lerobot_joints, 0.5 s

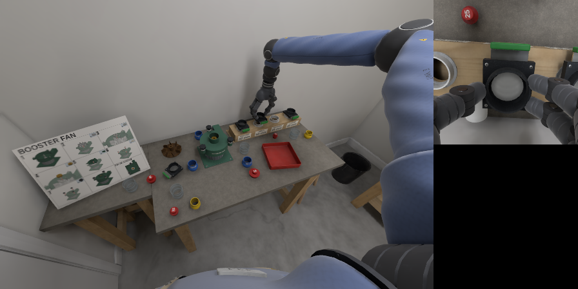R joints 102 40 -117 75 -74 14 23, 907 -415 940, 0 1 -100, -20 98 0, 47, tips 0 -35 176, 15 35 178, -15 35 178. Torso joints 720. Base. Camera 137 -20 1536, 68 -11 -73, -16 -99 0
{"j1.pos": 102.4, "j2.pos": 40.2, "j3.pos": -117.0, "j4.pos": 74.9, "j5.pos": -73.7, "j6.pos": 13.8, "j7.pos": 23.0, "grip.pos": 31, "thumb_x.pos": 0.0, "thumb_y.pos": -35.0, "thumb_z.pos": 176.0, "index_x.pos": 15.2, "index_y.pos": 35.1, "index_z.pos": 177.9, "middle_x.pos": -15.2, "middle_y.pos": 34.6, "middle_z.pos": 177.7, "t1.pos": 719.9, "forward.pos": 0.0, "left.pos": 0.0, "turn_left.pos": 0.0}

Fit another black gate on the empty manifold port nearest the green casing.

{"j1.pos": 101.5, "j2.pos": 40.2, "j3.pos": -116.9, "j4.pos": 74.8, "j5.pos": -73.0, "j6.pos": 13.3, "j7.pos": 23.1, "grip.pos": 21, "thumb_x.pos": 0.0, "thumb_y.pos": -15.9, "thumb_z.pos": 171.0, "index_x.pos": 15.2, "index_y.pos": 19.2, "index_z.pos": 173.8, "middle_x.pos": -15.2, "middle_y.pos": 19.9, "middle_z.pos": 174.5, "t1.pos": 720.0, "forward.pos": 0.1, "left.pos": 0.2, "turn_left.pos": 0.0}
